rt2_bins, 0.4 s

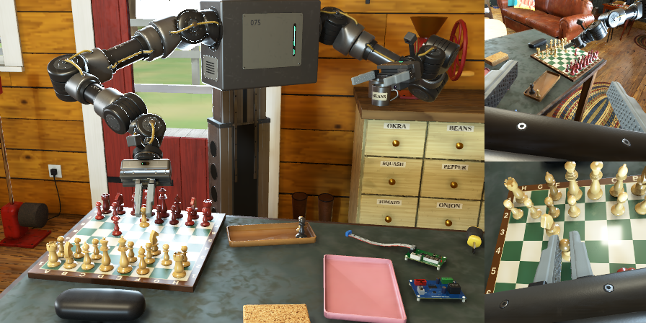R 529 -544 89, 70 -30 -64, -39 -92 0, 12. L 518 77 330, 5 -98 -17, -99 -3 -12, 110. Camera 1528 -791 534, -85 42 -31, 44 90 0

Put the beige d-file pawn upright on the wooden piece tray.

0 149 201 135 128 129 155 255 128 128 128 128 128 128 0
